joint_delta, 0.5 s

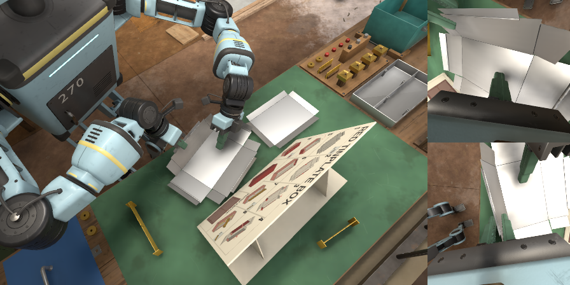R joints 107 22 -93 116 -114 75 11, 421 10 61, 19 24 -95, 98 -10 17, 14. L joints 91 35 -76 91 92 -66 41, 518 85 15, -6 -52 -85, 10 85 -52, 0. Torso joints 403. Base. Camera 767 -234 725, -33 39 -86, 85 51 -10

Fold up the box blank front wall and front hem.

R500501527448588500442486 L492493491488490505497501 B500500500
